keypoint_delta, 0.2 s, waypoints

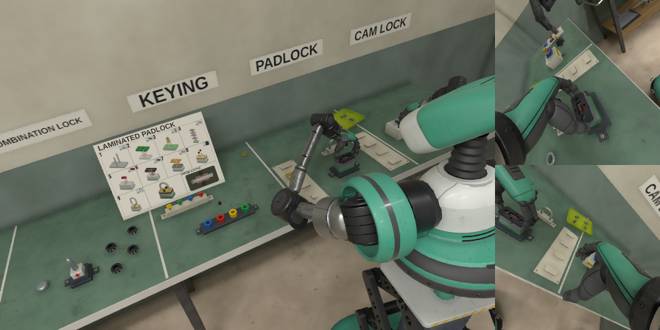R 517 680 955, 1 100 0, -40 0 92, 82, tips 15 -2 124, 24 95 125, 7 95 125, -10 40 66, -22 39 59. L 284 771 956, -1 100 2, -91 0 -41, 63, tips 15 -7 125, 24 -85 125, 7 -85 125, -10 -42 56, -22 -42 51. Camera 1701, -8 62 78, 99 13 0

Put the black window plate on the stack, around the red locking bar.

R500500500502500496498500504t500500500i500500500m500500500r500500500l501501499 L500506500514501507486501494t501482499i499509500m500510499r500501501l500500500
